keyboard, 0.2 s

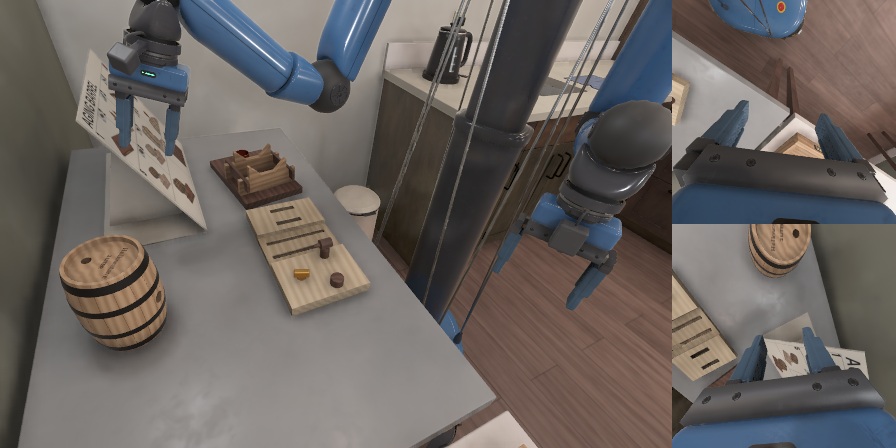R -272 263 496, -22 96 -16, -95 -25 -20, 52. L 330 357 342, -7 99 -10, 80 0 -60, 94. Base. Camera 515, 6 63 78, 100 -9 0

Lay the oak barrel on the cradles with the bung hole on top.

R> d1 f2 s48 k1 e2 l3
